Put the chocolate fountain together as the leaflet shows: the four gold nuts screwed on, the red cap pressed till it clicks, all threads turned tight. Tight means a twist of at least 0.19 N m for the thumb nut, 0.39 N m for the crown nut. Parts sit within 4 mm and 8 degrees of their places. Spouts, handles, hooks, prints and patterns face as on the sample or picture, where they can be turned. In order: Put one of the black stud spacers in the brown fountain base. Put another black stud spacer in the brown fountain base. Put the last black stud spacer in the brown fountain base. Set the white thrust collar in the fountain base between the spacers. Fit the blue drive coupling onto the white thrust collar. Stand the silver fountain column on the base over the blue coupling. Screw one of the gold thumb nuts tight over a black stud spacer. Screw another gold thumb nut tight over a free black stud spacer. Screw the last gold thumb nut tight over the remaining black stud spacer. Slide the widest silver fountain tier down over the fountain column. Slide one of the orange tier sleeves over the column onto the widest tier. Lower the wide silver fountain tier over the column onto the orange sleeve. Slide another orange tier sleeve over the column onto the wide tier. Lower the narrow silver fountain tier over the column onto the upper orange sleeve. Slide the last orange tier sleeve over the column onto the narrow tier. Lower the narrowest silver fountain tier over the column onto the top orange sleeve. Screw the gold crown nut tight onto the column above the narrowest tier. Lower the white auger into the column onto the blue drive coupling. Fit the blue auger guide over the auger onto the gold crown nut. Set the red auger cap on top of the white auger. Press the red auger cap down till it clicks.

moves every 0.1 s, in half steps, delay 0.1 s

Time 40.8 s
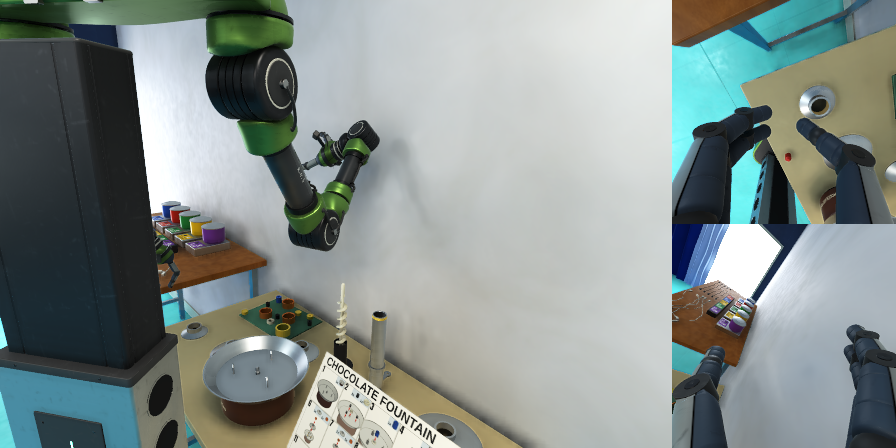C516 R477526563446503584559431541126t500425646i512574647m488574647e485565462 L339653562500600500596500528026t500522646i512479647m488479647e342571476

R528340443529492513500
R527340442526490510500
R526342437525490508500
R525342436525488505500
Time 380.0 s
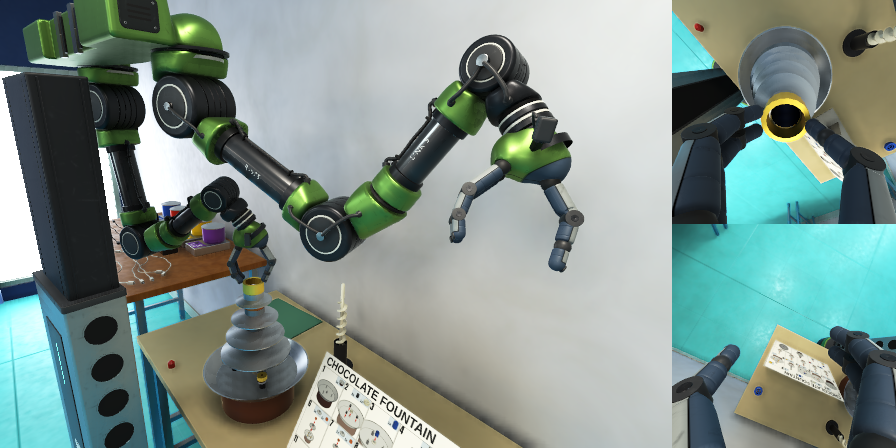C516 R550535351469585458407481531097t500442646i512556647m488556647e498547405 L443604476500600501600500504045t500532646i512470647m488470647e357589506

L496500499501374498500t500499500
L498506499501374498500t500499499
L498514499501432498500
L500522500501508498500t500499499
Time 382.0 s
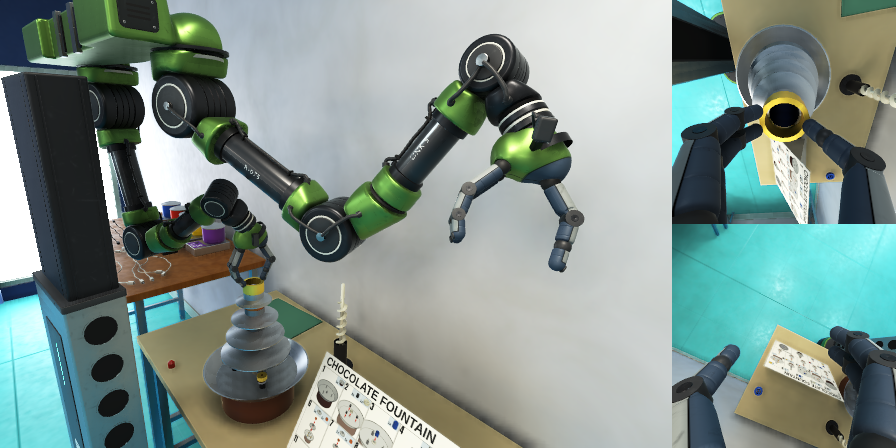C516 R549535351469585458407481531097t500442646i512556647m488556647e498547405 L443604475501600501588499548042t500529644i512470647m488470647e360588504

L500492500499606502500t500504502
hold
L501494498498532499500
hold
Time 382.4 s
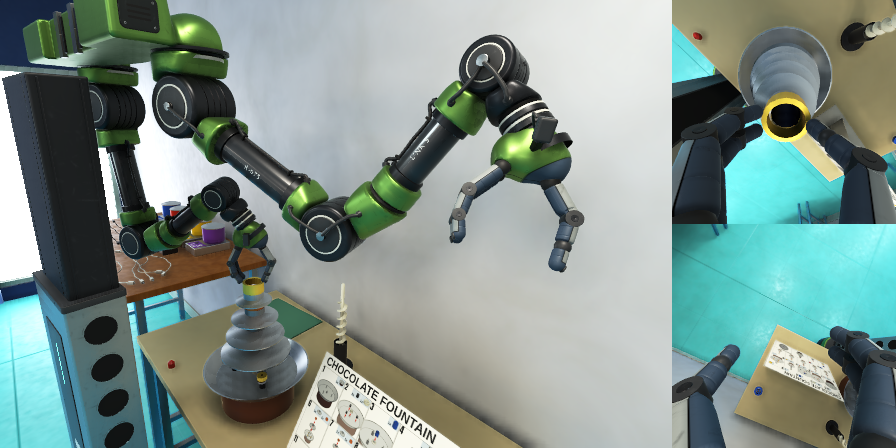C516 R550535351469585458407481531097t500442646i512556647m488556647e498547405 L443604476500600501600500491046t500534646i512470647m488470647e356590507

Lt500498500
hold
L496498501500498500500
L498498499500468500500
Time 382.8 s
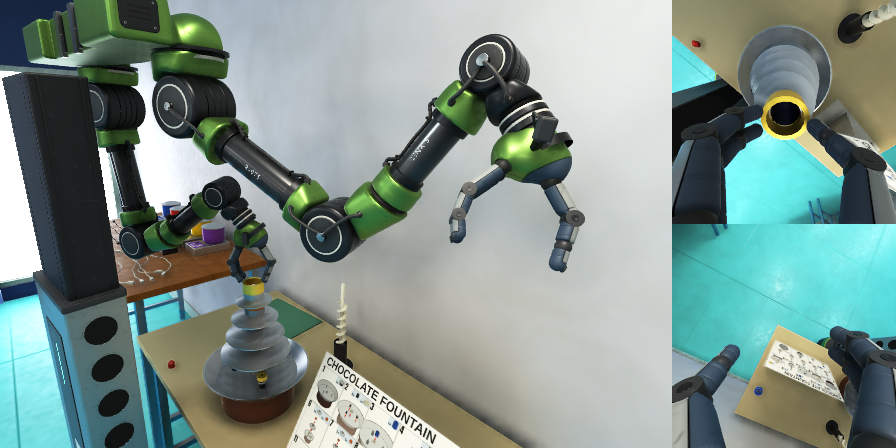C516 R549535350469585458407481531097t500442646i512556647m488556647e498547405 L443603475500600500599500485046t500533646i512470647m488470647e356590507

L498498499500428500500t500499499
L498498499500394500500
L498498499501374498500
L498502499501368498500
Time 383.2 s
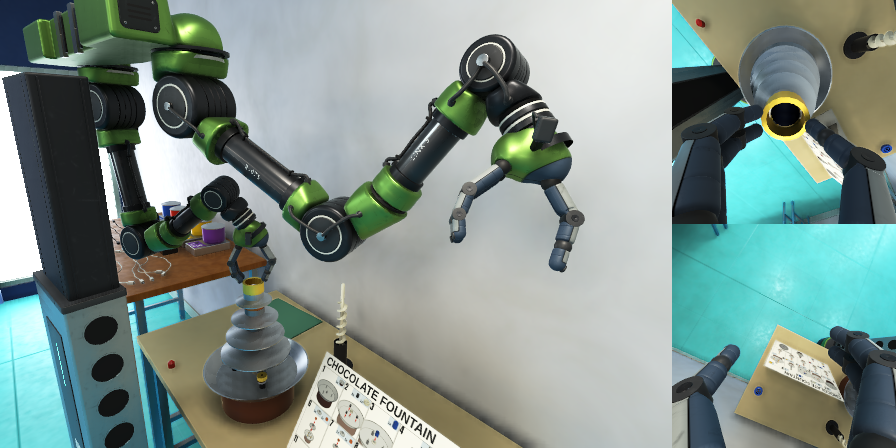C516 R550535351469585458407481531097t500442646i512556647m488556647e498547405 L443603476499600500600501506045t500532646i512470647m488470647e357589506

L499506497501370498500
L498514499501430498500
L498522499501508498500
L497520501501578498500
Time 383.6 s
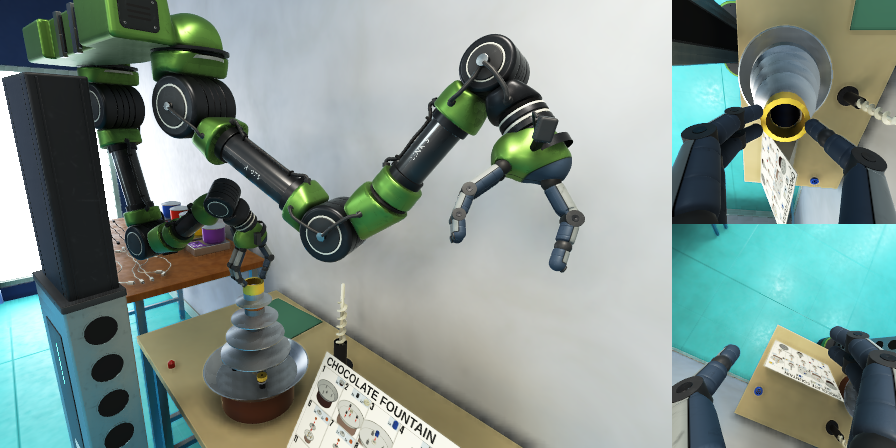C516 R550535350469585458407481531097t500442646i512556647m488556647e498547405 L443604475500600500571500571044t500532645i512470647m488470647e364588501

L496518501500616500500t500500501
L496508501500632500500
L496494501499632502500
L496488499500572500500
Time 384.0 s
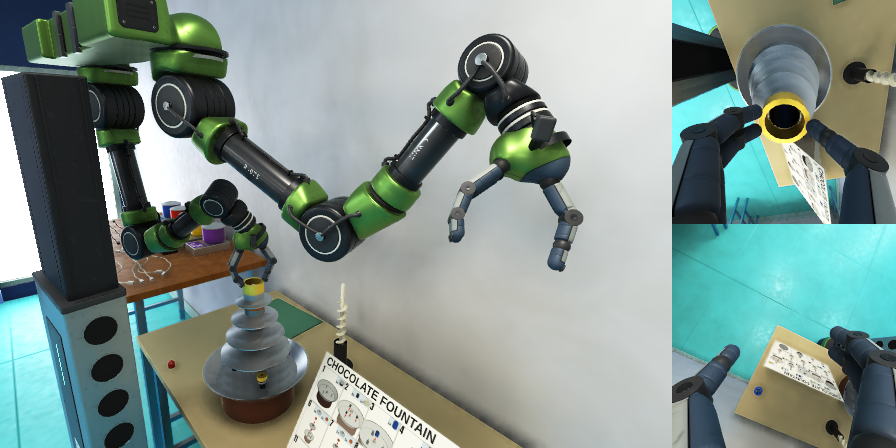C516 R549535351469585458407481531097t500442646i512556647m488556647e498547405 L443605475500600500592500540047t500533645i512469647m488469647e358589505

L496486499500494500500
L497490497501426498500t500496500
L497492497500388500500
L496500499501372498500t500499500
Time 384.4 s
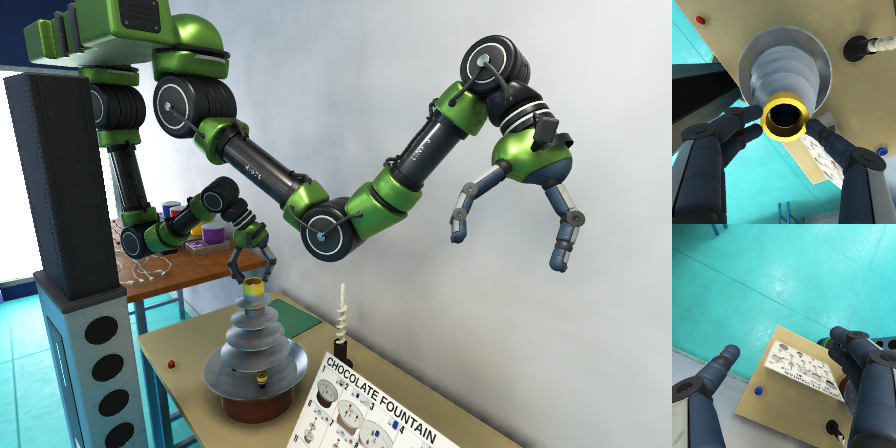C516 R550535351469585458407481531097t500442646i512556647m488556647e498547405 L443604476499600501599500516045t500532646i512469647m488470647e357589506

L498504499499372497500
L500514500501430498500t500501500
L500522500501508498500
L497524501500578500500t500502500
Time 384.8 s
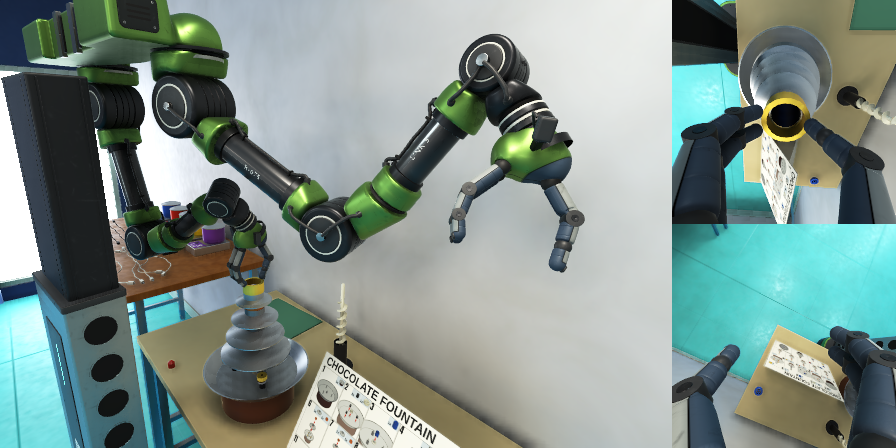C516 R550535350469585458407481531097t500442646i512556647m488556647e498547405 L443604475500600500571500571043t500530646i512470647m488470647e364588501

L494520500499616502500
L494510500499632502500t500504501
L496498501499632502500
L498492499499574502500
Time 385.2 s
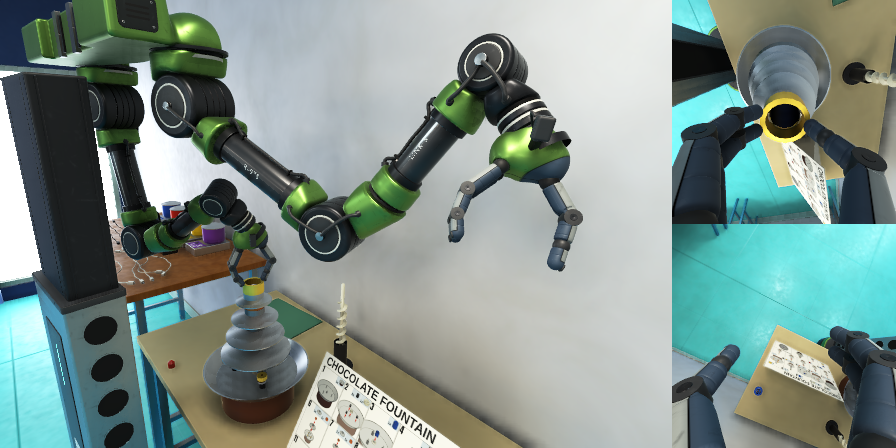C516 R549535351469585458407481531097t500442646i512556647m488556647e498547405 L443604475501600501595499532044t500531644i512469647m488470647e358589505

L500490500497494501500t500502502
L499492497498426499500
L497494497498388499500t500501501
L496500499501372498500t500499500
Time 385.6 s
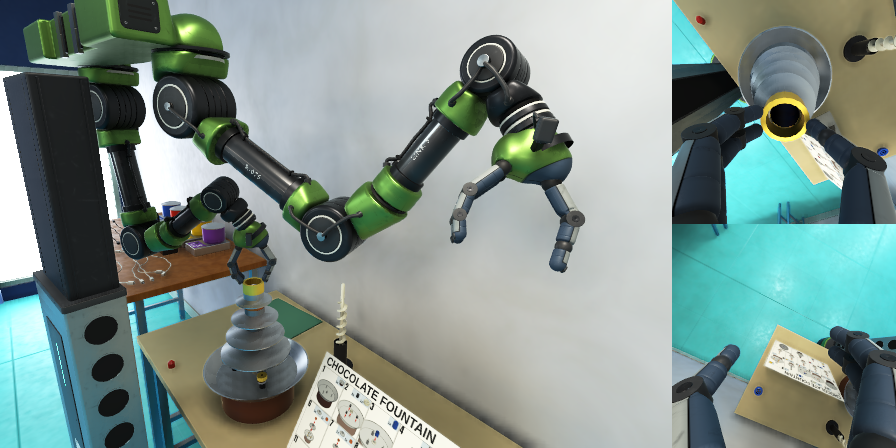C516 R550535351469585458407481531097t500442646i512556647m488556647e498547405 L443604476499600500599501515046t500533646i512470647m488470647e358589506

L498504499501372498500t500498499
L498514499501430498500
L500522500501508498500
L498522499500578500500
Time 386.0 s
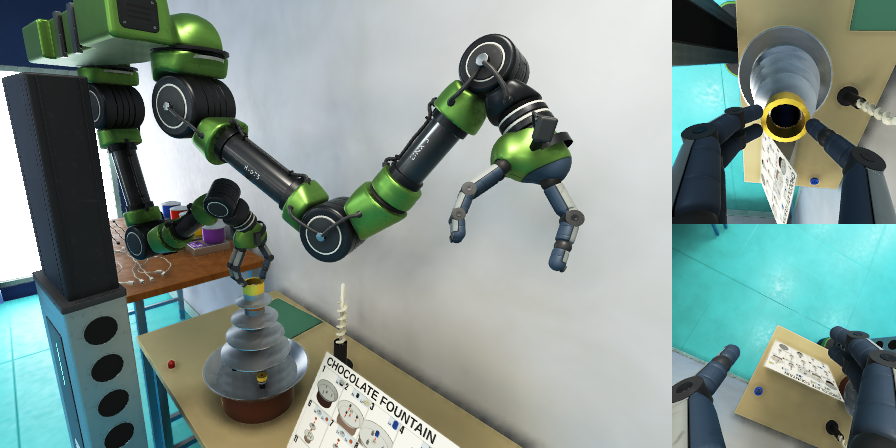C516 R549535350469585458407481531097t500442646i512556647m488556647e498547405 L443604475499600500574500568045t500532646i512470647m488470647e363588501

L496518501500616500500
L494506500500632500500
L496488501500632500500t500495500
L496476499499572497500
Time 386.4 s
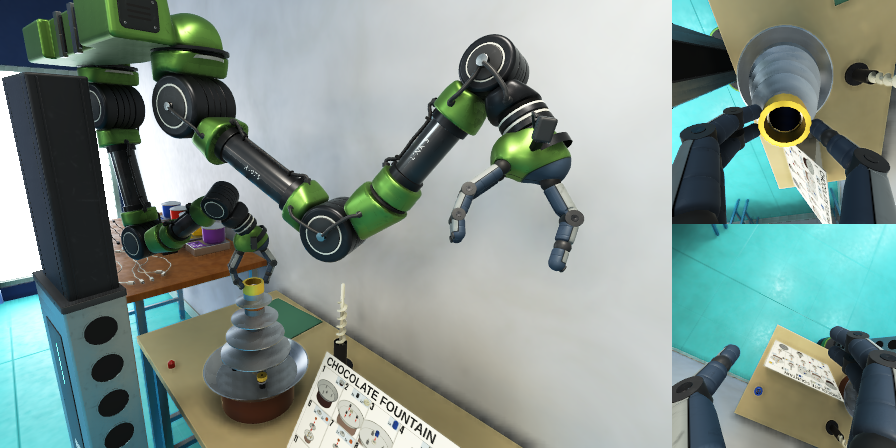C516 R549535351469585458407481531097t500442646i512556647m488556647e498547405 L443606476499600501595501532050t500536646i512469647m488468647e358589505

L497476497499494497500t500492500
L497482497499426497500t500492499
L497492497499388497500t500494499
L498500499501372498500t500500499
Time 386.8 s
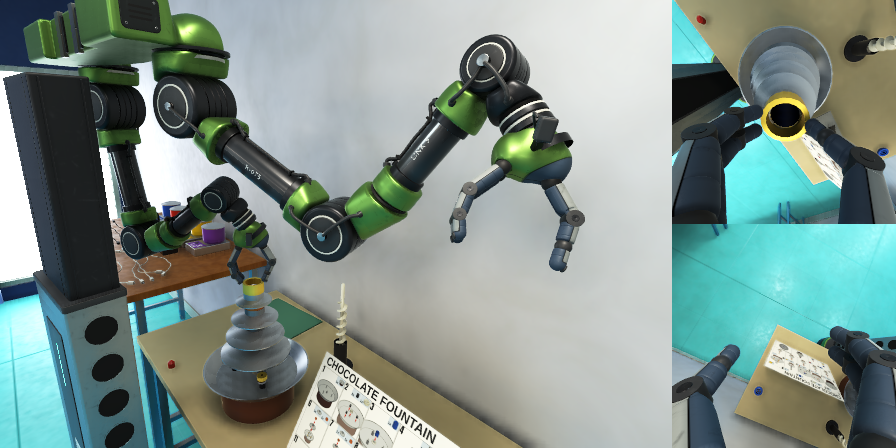C516 R550535351469585458407481531097t500442646i512556647m488556647e498547405 L443603475499600500599501516044t500530646i512469647m488469647e357589506

L501506498501372498500t500502500
L500514500501430498500
L500522500501508498500
L496524501500578500500t500502501
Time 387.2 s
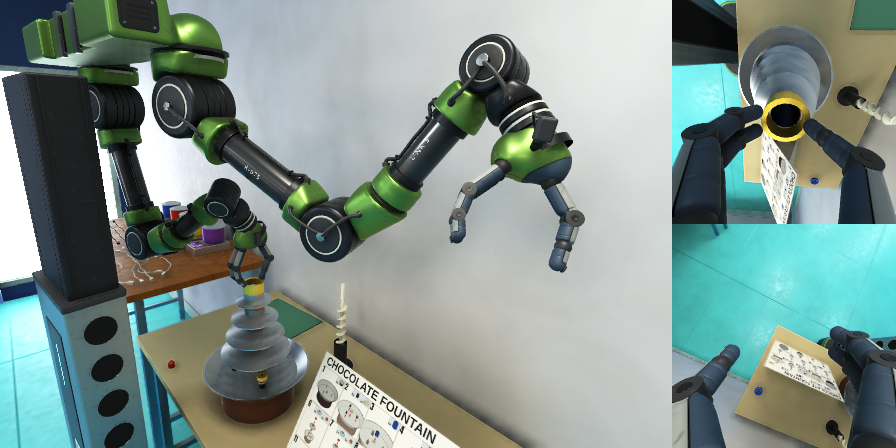C516 R550535350469585458407481531097t500442646i512556647m488556647e498547405 L443604475500600500571500571043t500530645i512469647m488470647e364587501

L493522502500616500500t500504501
L493512502499632502500t500505502
L496500501499632502500
L498494499499574502500t500504502
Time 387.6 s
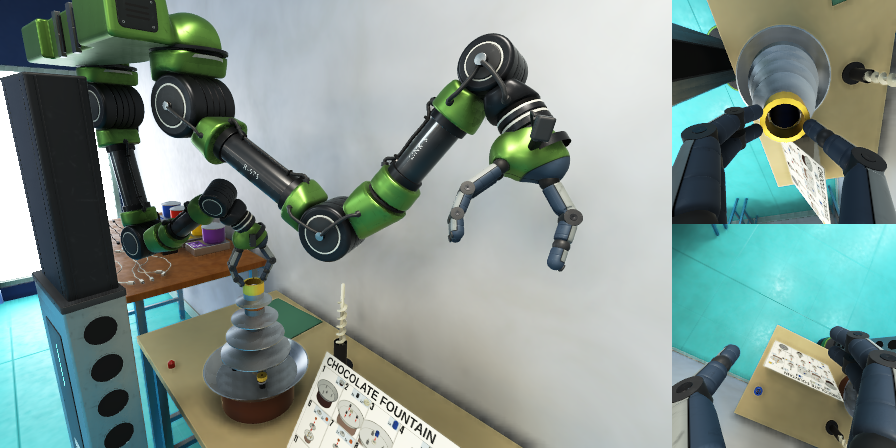C516 R549535351469585458407481531097t500442646i512556647m488556647e498547405 L443604475501600501595499532043t500530644i512469647m488470647e358589505

L501492498499494502500
L499492497497426501500t500503502
L499492497498388499500
L496498499499372497500t500499500
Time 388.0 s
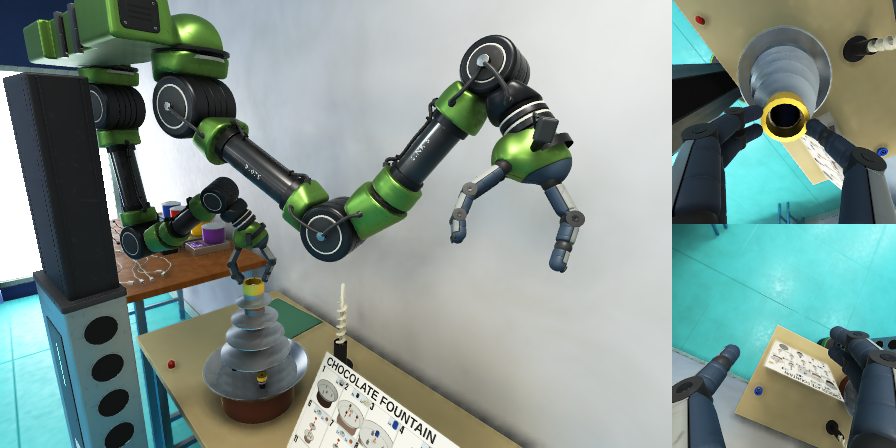C516 R550535351469585458407481531097t500442646i512556647m488556647e498547405 L443604476499600501599500516046t500533646i512470647m488470647e357589506

L496504499501372498500t500498499
L498514499501430498500
L500522500501508498500
L498522499500578500500t500499499
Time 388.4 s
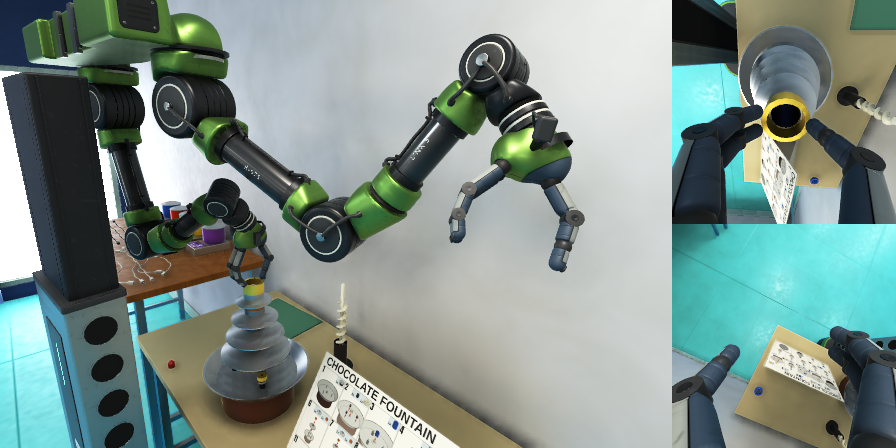C516 R549535350469585458407481531097t500442646i512556647m488556647e498547405 L443604475500600500571500571045t500532646i512470647m488470647e363588501

L496518501500616500500
L494504500500632500500t500497500
L496484501500634500500t500495500
L497476497499606497500t500493500
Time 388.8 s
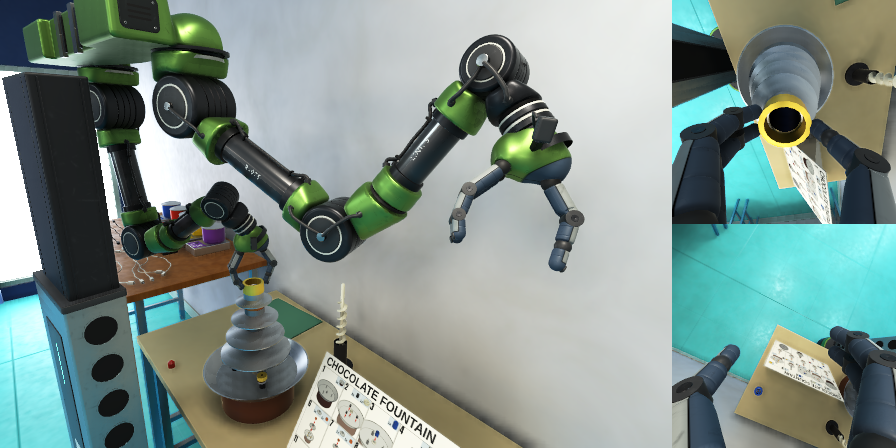C516 R550535351469585458407481531097t500442646i512556647m488556647e498547405 L443607476499600500595501532050t500536645i512469647m488468647e358589505

Lt500492499
Lt500491499m500502499
L496494499499514497500t500494499m500501500
hold
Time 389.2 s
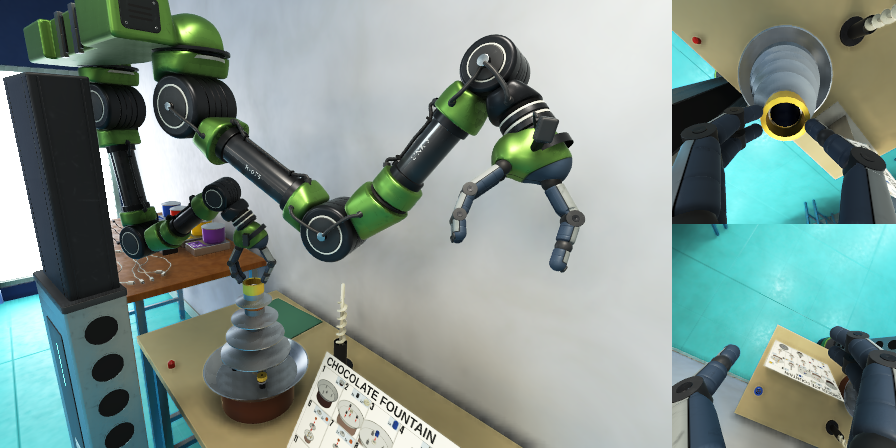C516 R550535350469585458407481531097t500442646i512556647m488556647e498547405 L443604475500600500599500488043t500530645i512469647m488470647e356590507

Lt500502500m500499500
Lt500503501
L498500499500498500500t500505501i500499500m500499500
L497500501489480500500t500510500i500492500m500492500
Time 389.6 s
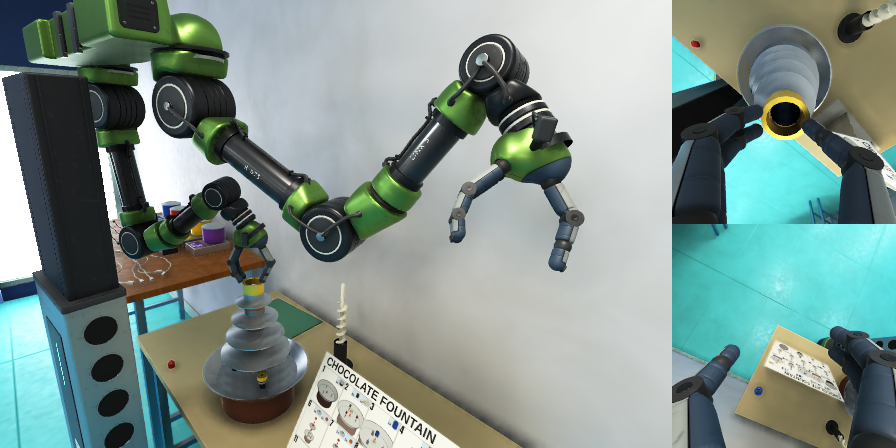C516 R550535351469585458407481531097t500442646i512556647m488556647e498547405 L443604475500600500599500485042t500529645i512469647m488470647e355590507

L497500503477454500500t500509500
L496498505465432498500
L495498507459418496500
L494498506457412491500
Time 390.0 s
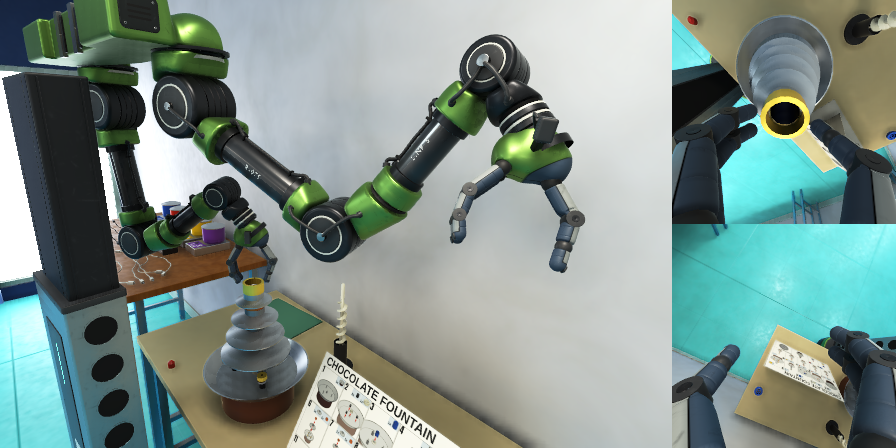C516 R550535350469585458407481531097t500442646i512556647m488556647e498547405 L443604475501600491600499503058t500538646i512463647m488463647e354590508

L494500506459408485500
L492500504461408479500
L491500501465406474500
L492498499473406475500
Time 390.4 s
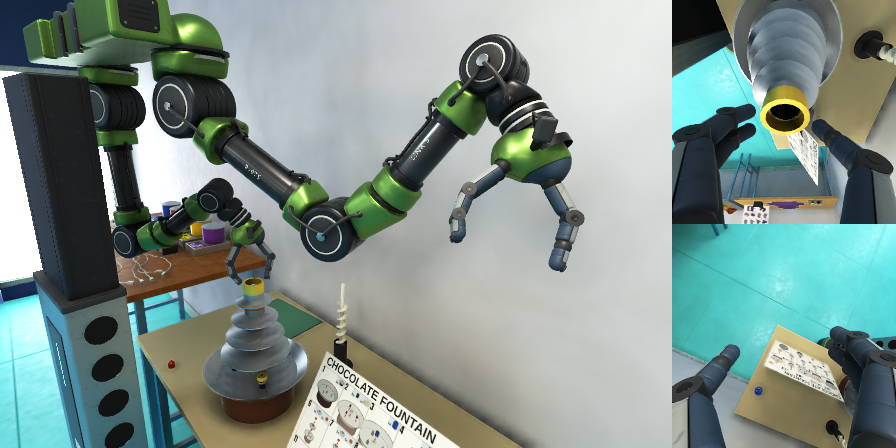C516 R550535351469585458407481531097t500442646i512556647m488556647e498547405 L443604476516595473587500549060t500539646i512462647m488462647e347590511

L492500497483406481500
L495506496491408488500
L495516496498408495500
L496526494499410497500
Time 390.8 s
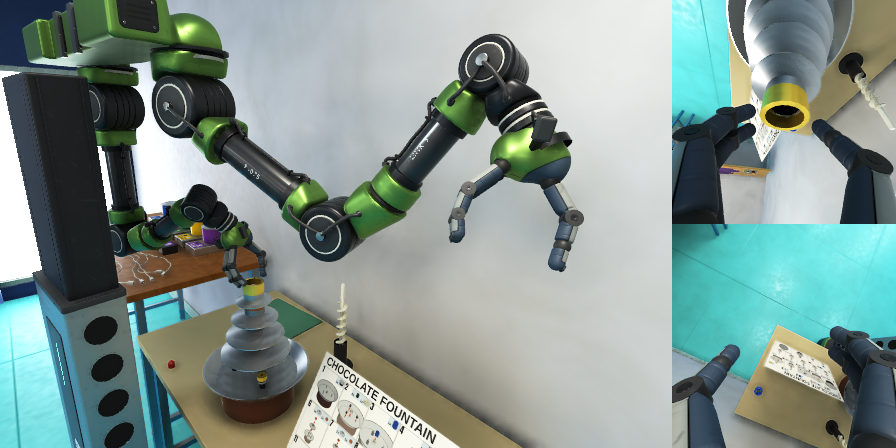C516 R549535351469585458407481531097t500442646i512556647m488556647e498547405 L442604476540589476552500585060t500539646i512462647m488462647e343590513

L496532494500412500500
L495526496500434500500
L496516499500460500500
hold
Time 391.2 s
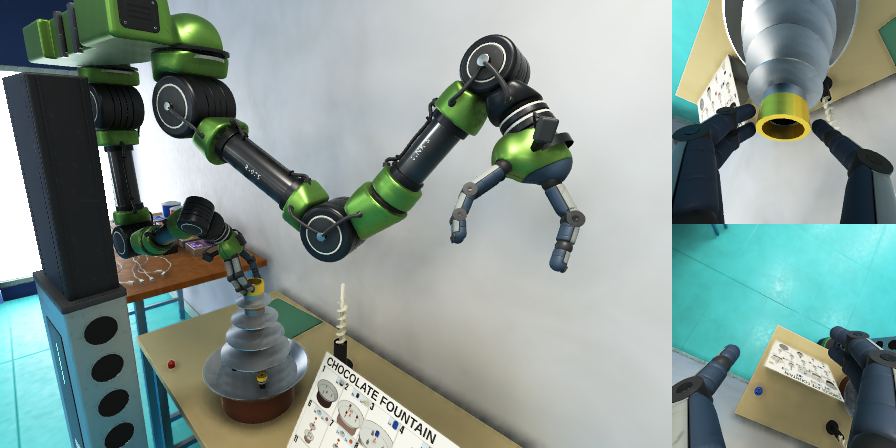C516 R550535350469585458407481531097t500442646i512556647m488556647e498547405 L443608476547588496509500600060t500539646i512462647m488462647e349590508

L496502501500494500500
hold
hold
L499500497500502500500t500497500i500503500m500503500
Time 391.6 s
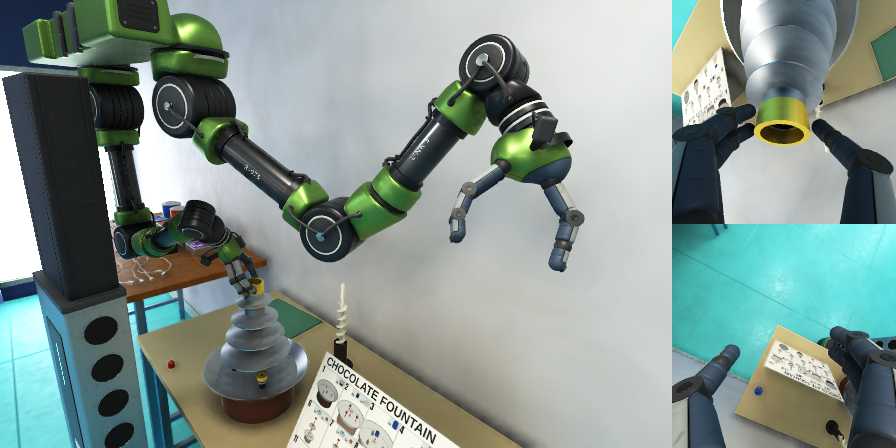C516 R550535351469585458407481531097t500442646i512556647m488556647e498547405 L442609476547588500501500600060t500539646i512462647m488462647e351590507

L501500498500504500500t500495500i500505500m500505500
L501500498500506500500t500495500
L500500500500506500500t500495500i500505500m500505500
L497500501500506500500t500499500i500505500m500505500
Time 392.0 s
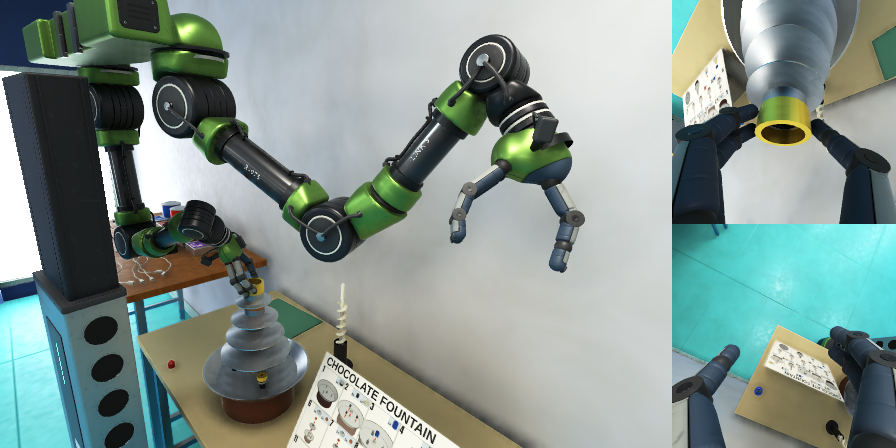C516 R550535350469585458407481531097t500442646i512556647m488556647e498547405 L443609475547588499502500600053t500536646i512465647m488465647e351590507

L497498501500510500500i500501500m500501500
L497500501500532500500t500486497i500510498m500510498
L499502504500558500500t500472491i500521495m500520495
L500502506500588500500t500462484i500529491m500528491
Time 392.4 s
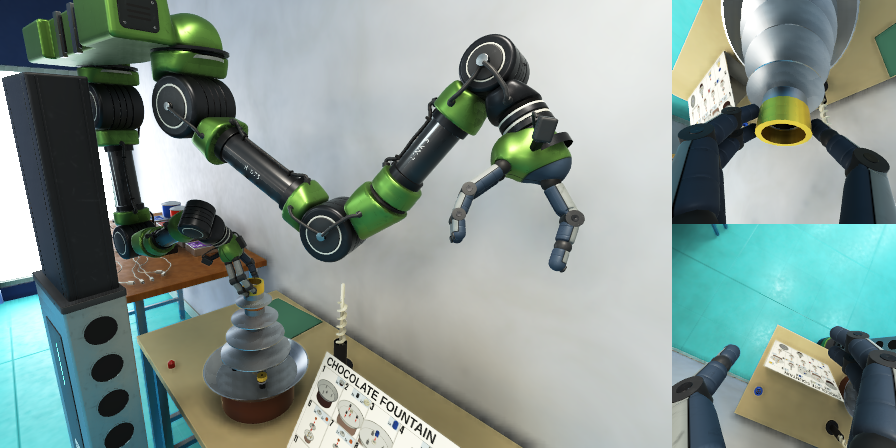C516 R550535350469585458407481531097t500442646i512556647m488556647e498547405 L443610475547588496508500600050t500535646i512467647m488467647e350590508

L500502506500608500500t500464485
L500504506500620500500t500464486i500530491m500529491
L501504504501624498500
L501504504499616496500
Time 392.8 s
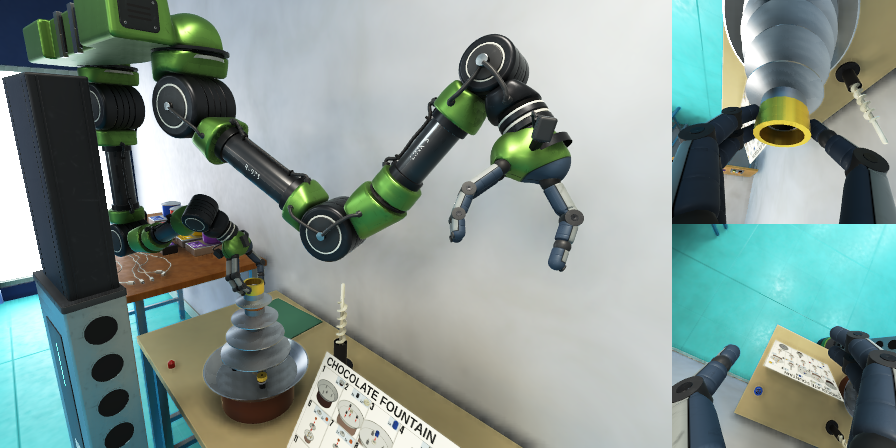C516 R550535351469585458407481531097t500442646i512556647m488556647e498547405 L443610476537589474556501583047t500532644i512467646m488468646e341590514

L501506503499602496500
L499504502499572496500
hold
hold
